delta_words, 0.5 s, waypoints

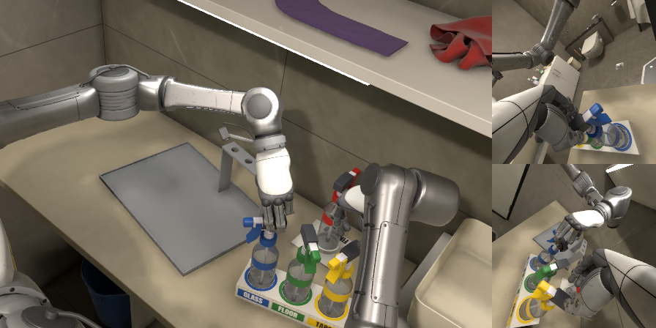R 278 704 677, 13 98 13, -61 -2 79, 30, tips 15 28 134, 25 74 135, 7 74 135, -11 44 71. L 135 740 743, 25 97 3, -11 0 99, 18, tips 16 -34 134, 26 -68 135, 7 -68 135, -12 -47 60. Base. Camera 976, 6 63 78, 99 -10 0

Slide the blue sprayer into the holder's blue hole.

R right 0 tipaway 0 open 1t500499500i501500500m500500500r500500499 L right 2 down 6 tipleft 1 close 15t502479492i498510497m499511496r500501500 B500500500
